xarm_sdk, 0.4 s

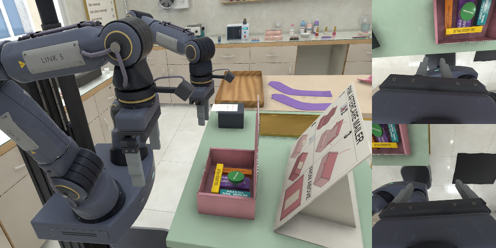R 310 -320 262, 0 0 -100, 0 -100 0, 110. L 387 45 173, 0 0 -100, -25 -97 0, 30. Base. Camera 463 -723 545, -16 88 -45, 99 14 -7
right.set_servo_cartesian([310.2, -319.9, 262.2, -179.9, 0.1, 0.0])
right.set_gripper_position(850)
left.set_servo_cartesian([386.7, 44.6, 173.2, -179.9, -0.2, -14.4])
left.set_gripper_position(233)
base.move(0.0, 0.0, 0.0)

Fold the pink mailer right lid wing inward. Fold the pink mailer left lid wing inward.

right.set_servo_cartesian([310.4, -320.2, 233.4, -179.9, 0.1, 0.0])
left.set_servo_cartesian([386.4, 44.5, 144.5, -179.9, -0.2, -14.4])
base.move(0.0, -0.1, 0.0)
